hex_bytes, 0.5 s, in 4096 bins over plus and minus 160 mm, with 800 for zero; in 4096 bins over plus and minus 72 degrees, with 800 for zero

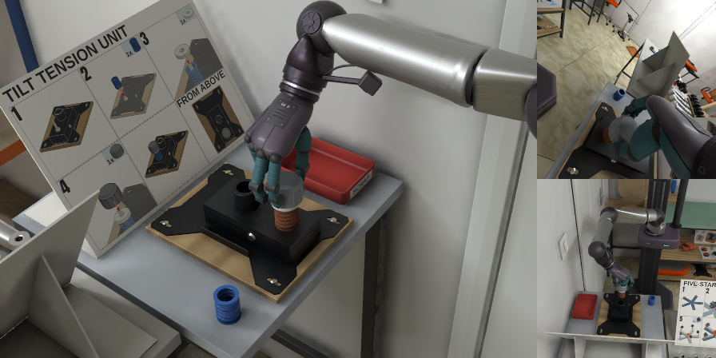R -15 689 810, 0 100 0, -66 0 -75, 46, tips 17 17 125, 25 76 126, 7 78 125, -10 42 56, -22 42 51. Camera 819, -4 64 77, 100 6 0

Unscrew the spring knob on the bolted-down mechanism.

7F18007FF8067FD8C17848136C28338128A48118058A981E800800800800800800
